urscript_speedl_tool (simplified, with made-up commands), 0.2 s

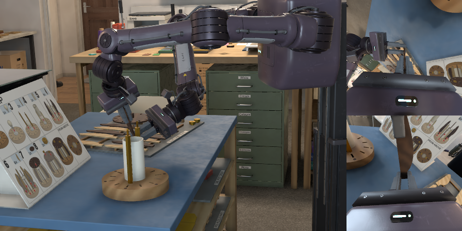R -134 494 1745, -83 42 -36, -53 -40 75, 17. L -154 415 1688, 17 81 56, -83 42 -37, 4. Base. Camera 574, -1 24 97, 100 4 0

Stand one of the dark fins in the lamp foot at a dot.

right: speedl(in_tool([0.001, 0.002, 0.003, 0.00, 0.00, 0.00]), a=5)
right: rq_move(184)
left: speedl(in_tool([0.000, 0.000, 0.000, 0.00, 0.00, 0.00]), a=5)
left: rq_move(255)
set_base([0.000, 0.000, 0.00])
